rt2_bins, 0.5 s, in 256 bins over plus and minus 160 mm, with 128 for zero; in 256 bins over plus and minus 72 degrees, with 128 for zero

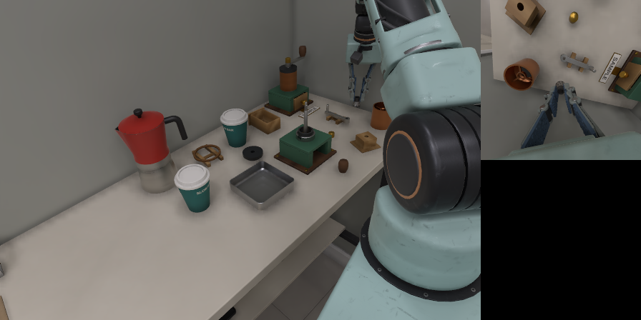R 326 -595 77, 7 -15 -99, 93 36 1, 16. Base. Camera 29 334 543, 53 -61 -59, -80 -60 -10

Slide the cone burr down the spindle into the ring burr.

0 137 201 212 128 129 167 255 128 128 128
